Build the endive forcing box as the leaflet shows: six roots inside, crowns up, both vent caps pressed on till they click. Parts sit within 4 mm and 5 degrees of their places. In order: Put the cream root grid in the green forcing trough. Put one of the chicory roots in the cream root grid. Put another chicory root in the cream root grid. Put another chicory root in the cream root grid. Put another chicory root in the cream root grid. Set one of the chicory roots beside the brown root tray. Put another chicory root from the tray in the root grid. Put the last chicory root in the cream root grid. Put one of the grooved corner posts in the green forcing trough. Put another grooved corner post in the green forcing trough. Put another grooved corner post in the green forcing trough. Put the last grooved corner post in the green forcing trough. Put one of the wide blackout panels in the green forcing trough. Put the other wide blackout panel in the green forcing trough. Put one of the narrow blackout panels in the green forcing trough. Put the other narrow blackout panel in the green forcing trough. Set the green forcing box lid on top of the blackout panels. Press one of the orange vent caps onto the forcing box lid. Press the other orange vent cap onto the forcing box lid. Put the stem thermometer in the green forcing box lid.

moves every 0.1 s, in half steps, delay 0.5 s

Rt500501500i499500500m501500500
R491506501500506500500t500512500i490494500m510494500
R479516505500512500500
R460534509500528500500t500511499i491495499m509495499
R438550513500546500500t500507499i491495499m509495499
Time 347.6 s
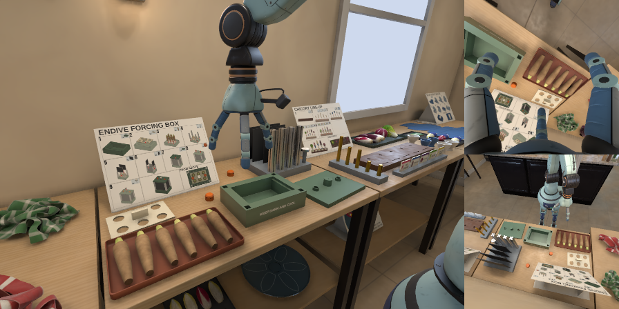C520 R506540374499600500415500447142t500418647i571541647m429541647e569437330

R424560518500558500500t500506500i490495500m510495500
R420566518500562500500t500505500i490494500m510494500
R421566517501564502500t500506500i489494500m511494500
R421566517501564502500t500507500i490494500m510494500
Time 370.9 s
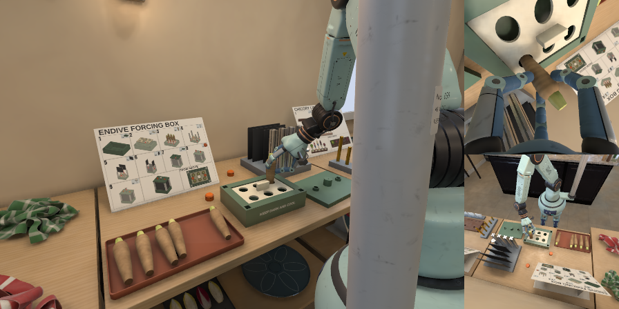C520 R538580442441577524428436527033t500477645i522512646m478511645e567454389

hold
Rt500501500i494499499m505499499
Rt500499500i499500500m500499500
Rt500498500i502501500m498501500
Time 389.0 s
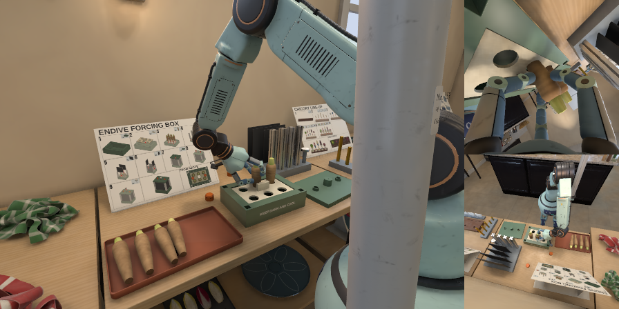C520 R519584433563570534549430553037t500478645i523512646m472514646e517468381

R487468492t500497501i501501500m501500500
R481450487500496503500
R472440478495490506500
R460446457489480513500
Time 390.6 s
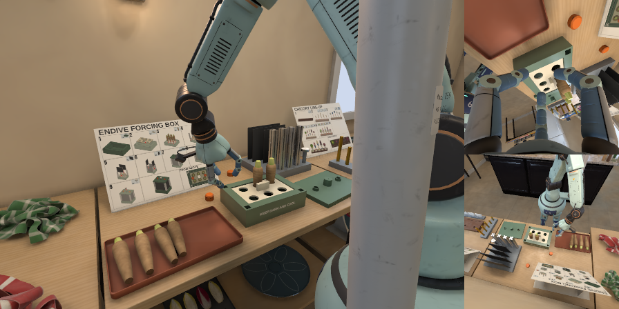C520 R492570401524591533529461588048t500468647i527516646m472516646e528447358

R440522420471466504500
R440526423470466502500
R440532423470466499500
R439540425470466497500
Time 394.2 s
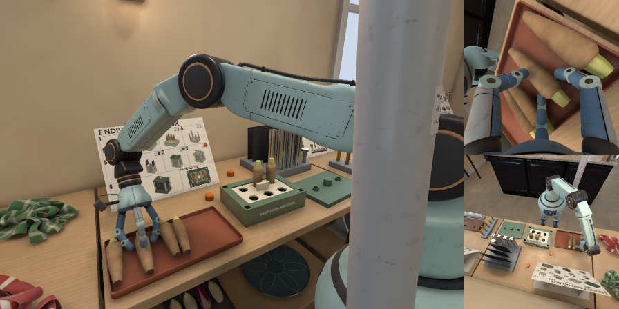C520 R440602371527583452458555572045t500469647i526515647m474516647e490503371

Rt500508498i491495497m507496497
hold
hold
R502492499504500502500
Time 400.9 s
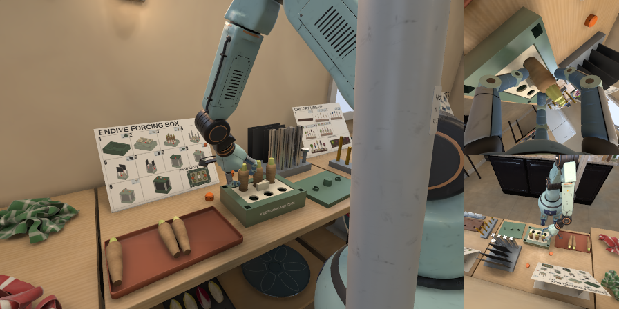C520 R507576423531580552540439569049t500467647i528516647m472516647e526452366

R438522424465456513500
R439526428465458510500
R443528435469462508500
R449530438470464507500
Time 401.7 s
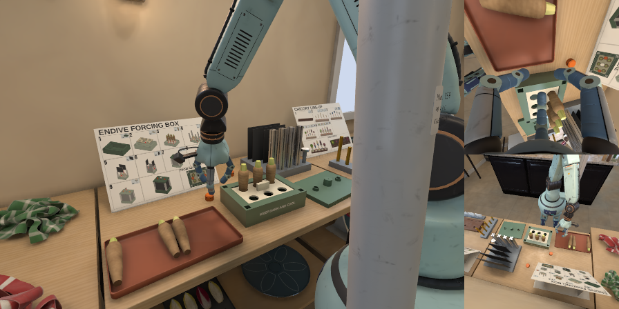C520 R484573395493597524501476597048t500468647i527516647m473516647e535443356

R435538423468460496500
R436538425469462495500
R443532435475470493500
R456526448481478494500
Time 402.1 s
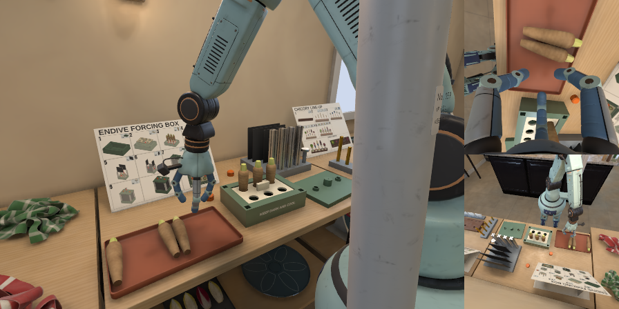C520 R471580378489599496471500596048t500468647i527516647m473516647e525449359

R474518467488488497500
R486510480494494499500
R494504492
hold
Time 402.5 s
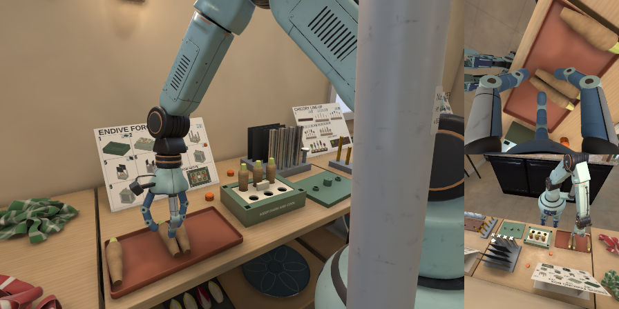C520 R459587363497597475449519583048t500468647i527516647m473516647e514457361

hold
hold
B499502500
B497509500
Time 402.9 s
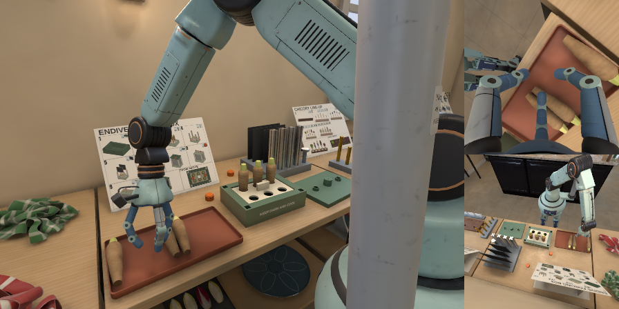C520 R454590356501595469442526577048t500468647i527516647m473516647e506464360

B495517500
B493524500
B492527500
B492525500
B494519500
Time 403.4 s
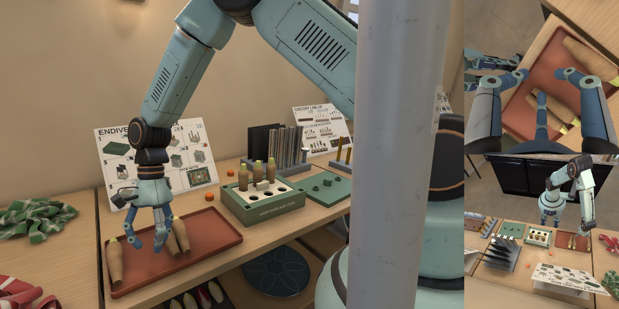C520 R453590355501595468442526577048t500468647i527516647m473516647e505464359

B496512500
hold
hold
hold
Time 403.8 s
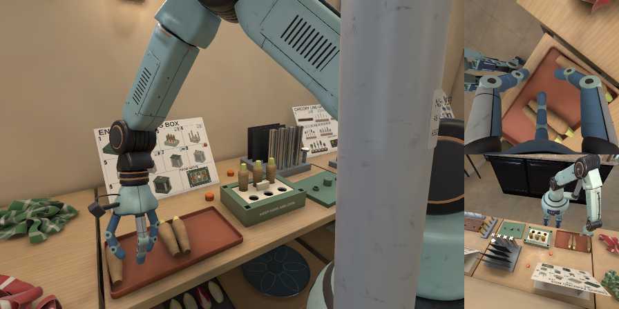C520 R445590346501595469442526577048t500468647i527516647m473516647e498464350

hold
hold
R498510501
R500518503
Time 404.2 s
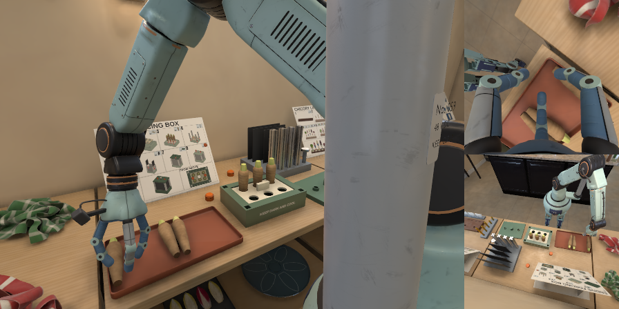C520 R443590344501595469442526577048t500468647i527516647m473516647e496464348

R500518503
R498512501
R498506501
hold
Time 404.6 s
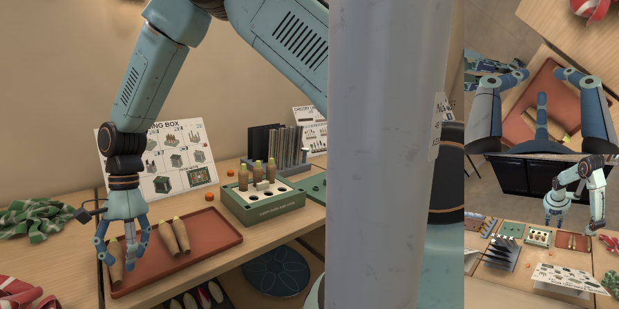C520 R444591344501595469442526577048t500468647i527516647m473516647e496465348

hold
R490504497504504495500
R478506494506508488500
R463512490510510480500
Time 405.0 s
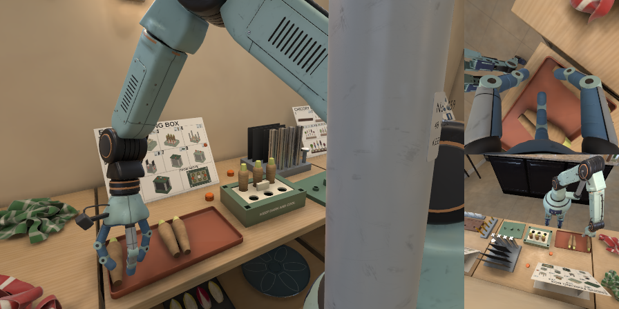C520 R443594345501595469442526577048t500468647i527516647m473516647e494467349

R458520493514512478500
R467536502510508486500
R478544514
R479532532492500496500
R472512547485500493500
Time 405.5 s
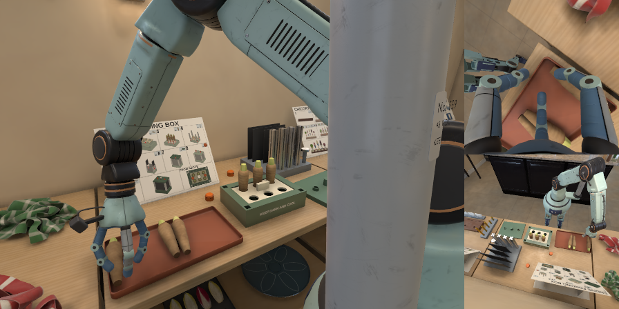C520 R441594344504595471446527580048t500468647i527516647m473516647e492469348

R468504555481500491500
R467502553480500490500
R471502548480500490500
R476502542480502490500
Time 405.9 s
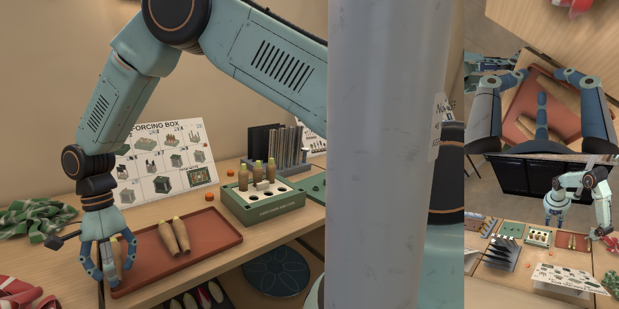C520 R434601344514596476453528584048t500468647i527516647m473516647e484479346

R482502533484500492500
R486502522488500494500
R492500513493500497500
R496500508497500500500
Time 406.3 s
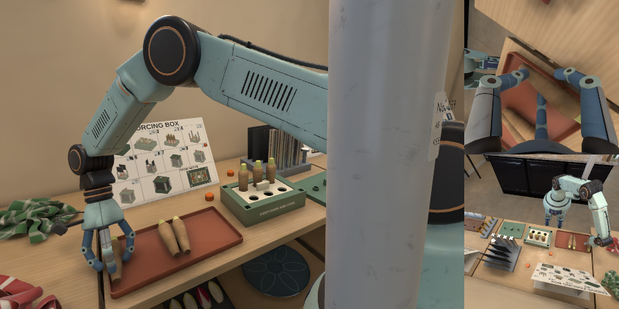C520 R427603356521590462456543579048t500468647i527516647m472516647e479498356

hold
hold
Ri496497500
hold
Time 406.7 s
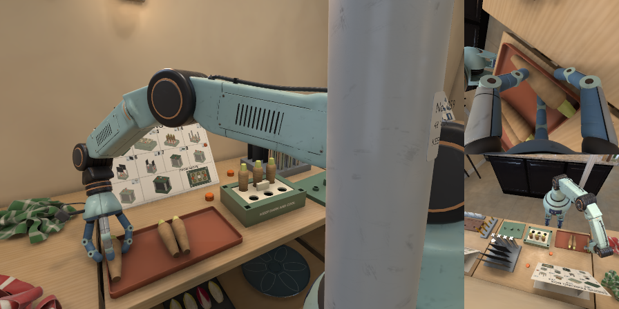C520 R424603362527584452459555573048t500468647i527516647m472516647e478513360

Ri496497500
Ri495497500
hold
Ri495497500
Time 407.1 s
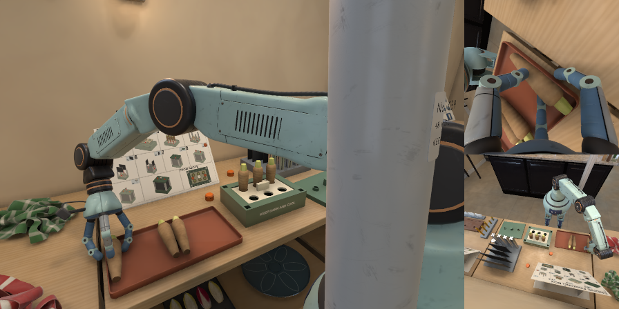C520 R423603363527584452459555573048t500468647i527516647m472516647e478513360

Rt500503499i497498498m504498499
Rt500507498i493496496m509495497
R500500500499500498500t500510497i489494494m513493495
hold
R500500500t500507498m512494496
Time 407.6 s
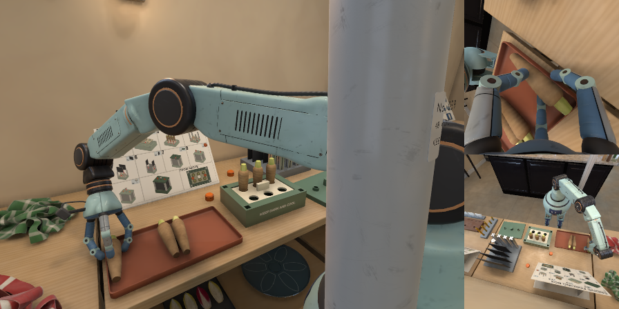C520 R423603363527584452459555573044t500468647i522512647m471516647e478513360

hold
hold
Rt500503499i494497498m506497498
Rt500500499i499500500m499500500
Rt500498500i502501500m498501500
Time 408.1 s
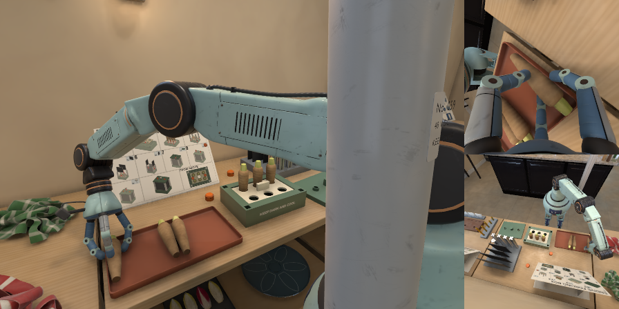C520 R423603363527583451460556573039t500471646i521512646m473515646e477514360

hold
R500492503
R497476507
R494456512501500502500t500501500
R493440515
R503440515503500505500i502501500m501500500
R523448511506500508500t500499500i504503500m502500500
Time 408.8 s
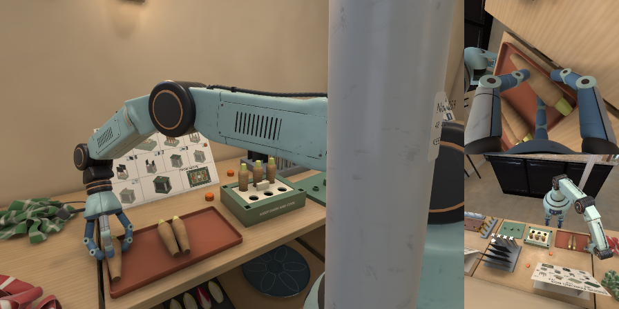C520 R423603363527583451460556573044t500469646i523512646m471516646e477514360

R541460505507500510500t500498501
R553474499507500510500i503502501
R561484496507500513500i502501501
R569492493508500514500
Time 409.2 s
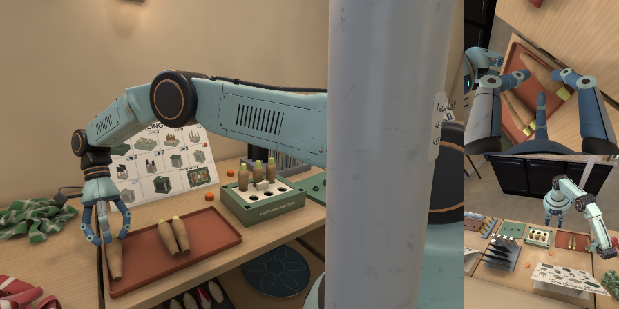C520 R422591366525584453459554574043t500470646i523513646m471516646e479506360

R576500490509502513500m500500501
R584508487509502513500
R590512485510500515500
R594516484510500515500
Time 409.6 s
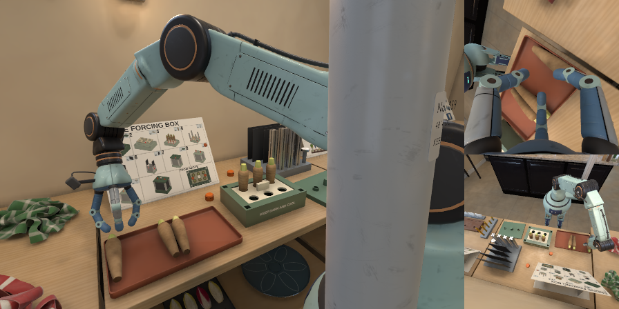C520 R433585366517589457455546576047t500468647i527515647m473516646e488484360

R590518485508500511500
R574514486504500509500
R553510492503500505500
R531506495
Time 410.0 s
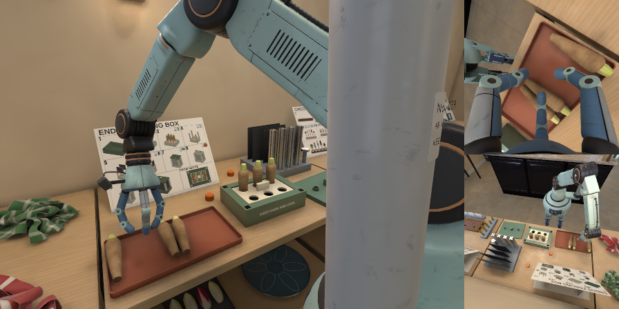C520 R451586364507593464451535580048t500468647i528516647m473516647e500466358

R515504497500500500500
hold
hold
hold
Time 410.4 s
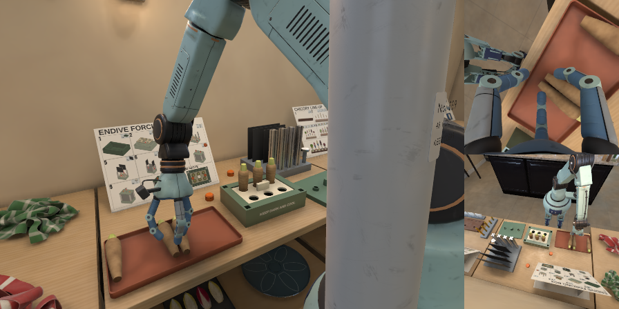C520 R467589362499595468449527582047t500468647i528516647m473516647e509458357

B500501500
B500506500
B501512500
B501519500
B501525500
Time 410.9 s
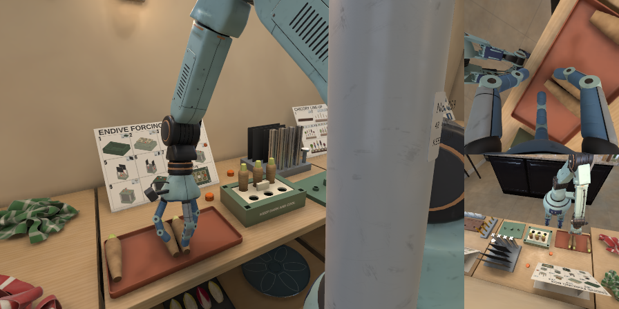C520 R469590361499595468449527582047t500468647i528516647m473516647e509458357

B501529500
B501532500
B501534500
B502534500
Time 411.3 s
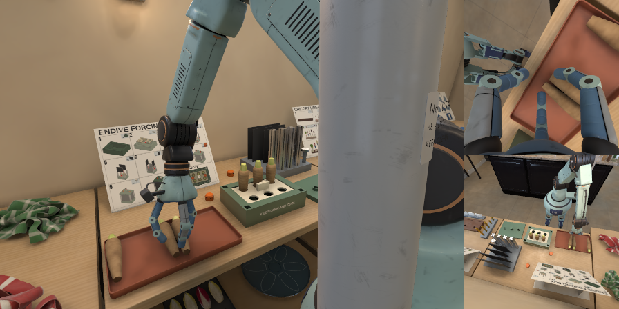C520 R465590359499595468449527581047t500468647i528516647m473516647e505458355

B502532500
B501530499
B501527499
B501522500
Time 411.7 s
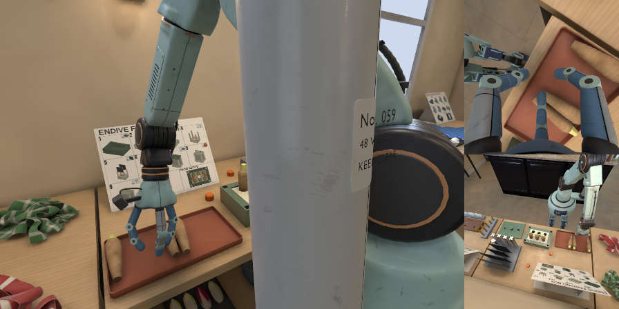C520 R453590352499595468449527582047t500468647i528516647m473516647e493458348

B501517500
B500511500
hold
hold
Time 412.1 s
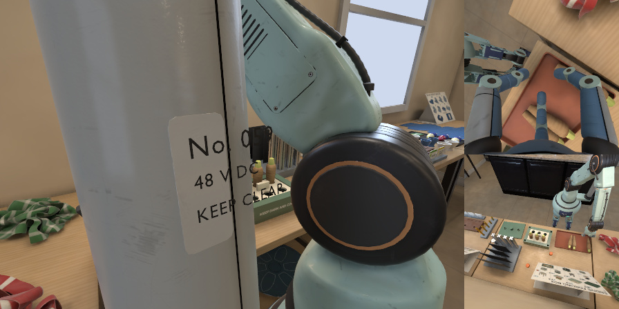C520 R441590345499595468449527582047t500468647i528516647m473516647e482458341

hold
hold
hold
hold
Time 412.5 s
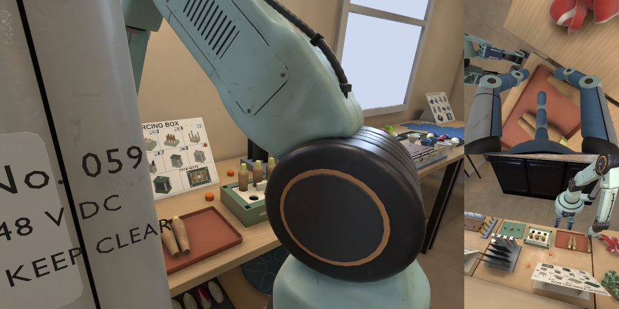C520 R436590343499595468449527582047t500468647i528516647m473516647e477458339

hold
R501510502
R501518502
R501518502
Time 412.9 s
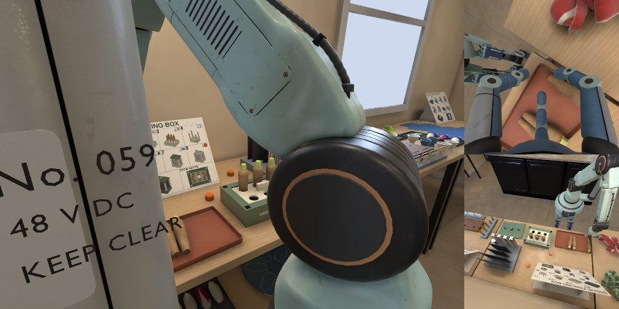C520 R437590343499595468449527582047t500468647i528516647m473516647e477458339

R501514502
hold
hold
hold
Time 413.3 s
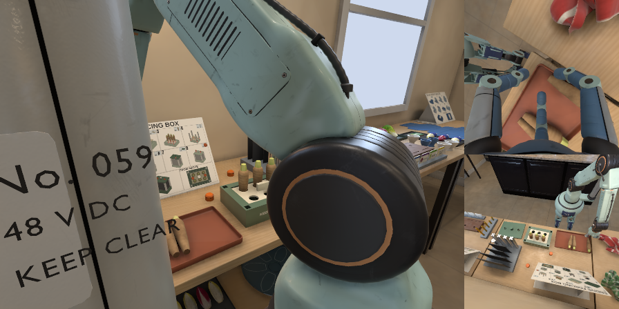C520 R437591343499595468449527582047t500468647i528516647m473516647e477458339

R495502503505500494500
R489508508510500486500
R484520512510502480500
R482532516510502480500
R482538523505500487500
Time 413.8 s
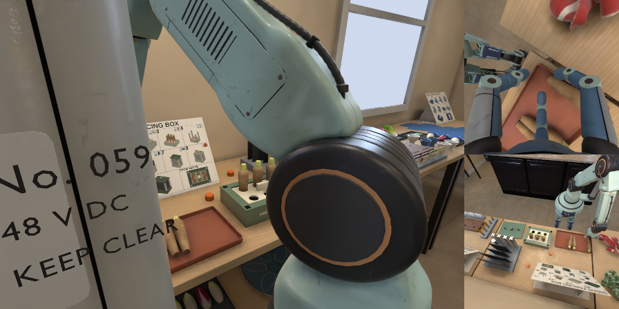C520 R437594343499595468449527582047t500468647i528516647m473516647e476460340

R479538530497500492500
R474524543490502493500
R467506553484500492500
R465500557477500489500
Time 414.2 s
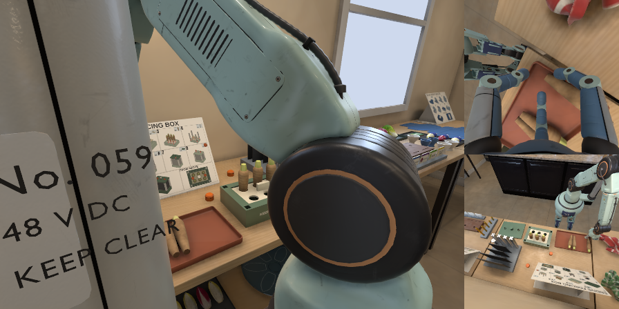C520 R434597345509596474452527584047t500468647i528516647m473516647e469465340

R466502556476500487500
R472502547479500488500
R478502535481500491500
R488502521488500494500
